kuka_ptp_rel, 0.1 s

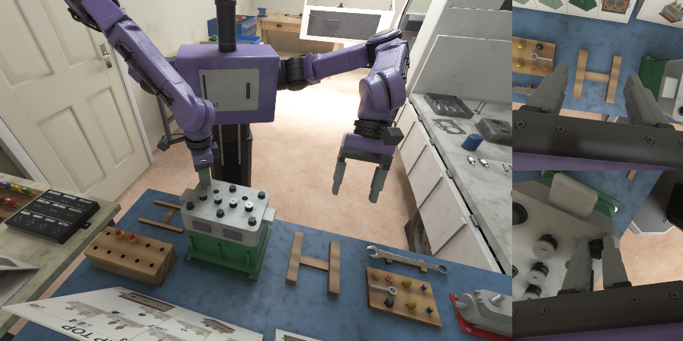R joints 149 15 35 119 125 56 118, 409 -100 230, 0 0 -100, -98 -20 0, 16. L joints 131 49 54 95 89 70 -5, 608 234 339, 42 -18 -89, -41 -91 0, 68. Torso joints 777. Base. Camera 928 -45 701, -75 14 -65, 15 99 3

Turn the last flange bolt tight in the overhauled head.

R: PTP_REL {A1 1.31, A2 -1.62, A3 -1.32, A4 0.19, A5 3.52, A6 -1.66, A7 9.71}
R: GRIP(0.1)
